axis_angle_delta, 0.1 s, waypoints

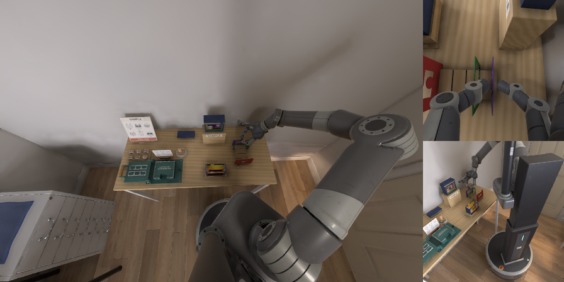R 495 342 113, -28 42 -86, 76 64 6, 12, tips 0 -19 176, 30 122 159, 0 17 178, -30 122 159. Base. Head 40 61. Camera -10 199 939, 37 31 -87, 64 -77 0

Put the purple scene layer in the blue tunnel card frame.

position: 0.0 0.0 0.1; gripper: 0.3; thumb: 0.0 0.4 0.0; index: 0.0 0.2 -0.2; middle: 0.0 -0.5 0.0; ring: 0.0 0.2 -0.1
base: 0.0 0.0 0.0
head: -0.4 -0.4
